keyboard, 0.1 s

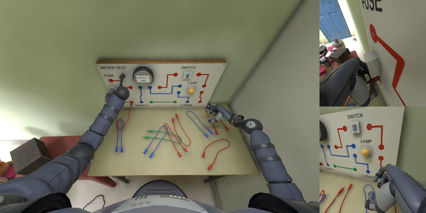R 272 573 394, -67 72 19, 0 -26 97, 17, tips 17 25 106, 17 69 108, 6 44 74, -10 40 66, -22 39 60. L -282 582 522, 4 89 46, 100 0 -7, 1, tips 16 -35 106, 18 -56 108, 7 -45 63, -10 -43 56, -22 -41 51. Base. Head 0 52. Camera 695, 0 78 62, 100 0 0

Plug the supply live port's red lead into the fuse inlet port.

L> a1 s1 x1
